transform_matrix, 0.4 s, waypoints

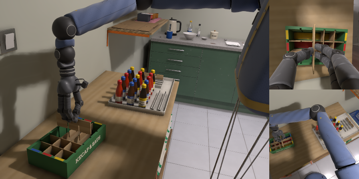R 771 120 150, -17 11 -98, 10 99 9, 0, tips 0 -11 176, 15 9 177, -15 10 178. Base. Camera 289 879 663, 26 -88 -39, -95 -31 7
matrix: -0.981 0.096 -0.171 0.771 0.079 0.991 0.106 0.120 0.180 0.091 -0.979 0.150; gripper: 0.000; thumb: 0.000 -0.011 0.176; index: 0.015 0.009 0.177; middle: -0.015 0.010 0.178
base: 0.000 0.000 0.000

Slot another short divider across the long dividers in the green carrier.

matrix: -0.980 0.105 -0.168 0.772 0.086 0.989 0.117 0.120 0.178 0.100 -0.979 0.144; thumb: 0.000 0.016 0.162; index: 0.015 -0.011 0.167; middle: -0.015 -0.012 0.168
